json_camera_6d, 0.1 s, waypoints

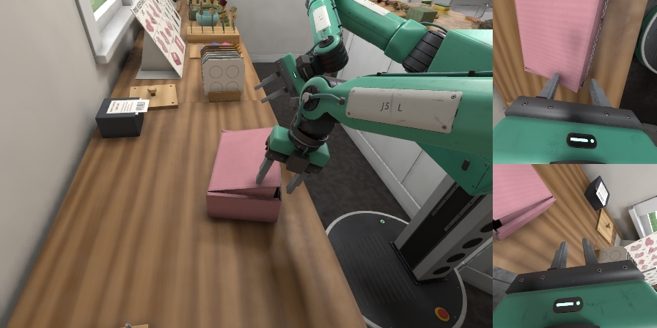R 45 -205 768, -84 38 38, -47 -87 -18, 30. L 62 39 566, -34 69 64, 94 30 18, 60. Base. Camera 1310, 5 -74 -67
{"right": {"position": [0.045, -0.205, 0.768], "rotation": [-0.267, 0.329, -0.906, -0.469, -0.865, -0.176], "gripper": 0.030}, "left": {"position": [0.062, 0.039, 0.566], "rotation": [0.074, -0.661, 0.747, 0.936, 0.304, 0.177], "gripper": 0.060}, "base": [0.000, 0.000, 0.000]}

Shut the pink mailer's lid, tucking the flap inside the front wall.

{"right": {"position": [-0.016, -0.207, 0.777], "rotation": [-0.182, 0.404, -0.896, -0.484, -0.830, -0.276], "gripper": 0.030}, "left": {"position": [0.065, 0.047, 0.575], "rotation": [0.075, -0.661, 0.747, 0.961, 0.249, 0.124], "gripper": 0.060}, "base": [0.000, 0.000, 0.001]}
